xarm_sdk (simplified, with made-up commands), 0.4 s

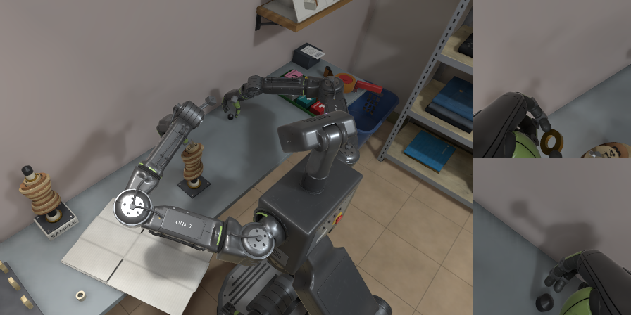R 602 -312 57, 0 0 -100, 100 0 0, 41, tips 15 19 124, 23 75 126, 6 75 125, -10 40 67, -21 39 59. L 479 97 260, 1 -8 -100, -100 -1 -1, 15, tips 17 -26 106, 17 -67 107, 6 -45 63, -10 -42 56, -22 -42 51. Base. Camera -205 618 1123, 42 -52 -74, -73 -68 6
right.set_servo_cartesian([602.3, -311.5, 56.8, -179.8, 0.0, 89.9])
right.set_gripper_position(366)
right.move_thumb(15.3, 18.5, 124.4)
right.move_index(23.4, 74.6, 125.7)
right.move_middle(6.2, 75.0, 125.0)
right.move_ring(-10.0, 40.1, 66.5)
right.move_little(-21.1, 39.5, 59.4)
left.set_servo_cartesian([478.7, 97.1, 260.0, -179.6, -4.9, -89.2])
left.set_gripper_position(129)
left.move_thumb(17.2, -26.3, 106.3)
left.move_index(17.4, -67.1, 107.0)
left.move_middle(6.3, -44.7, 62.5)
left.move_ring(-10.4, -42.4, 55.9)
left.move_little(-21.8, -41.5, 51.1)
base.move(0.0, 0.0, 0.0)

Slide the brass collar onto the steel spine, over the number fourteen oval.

right.set_servo_cartesian([602.3, -311.6, 56.7, -179.8, 0.0, 89.9])
right.set_gripper_position(365)
right.move_thumb(15.2, 18.5, 124.4)
right.move_index(23.4, 74.7, 125.7)
right.move_middle(6.2, 74.5, 125.1)
right.move_ring(-10.0, 40.2, 66.7)
right.move_little(-20.8, 39.5, 59.4)
left.set_servo_cartesian([451.0, 57.8, 264.0, -179.8, -5.0, -90.5])
left.set_gripper_position(0)
left.move_thumb(17.7, -31.6, 104.0)
left.move_index(18.3, -61.1, 105.0)
left.move_middle(6.3, -44.7, 62.4)
left.move_ring(-10.6, -42.6, 55.5)
left.move_little(-21.4, -41.5, 51.2)
base.move(0.0, -0.1, 0.0)
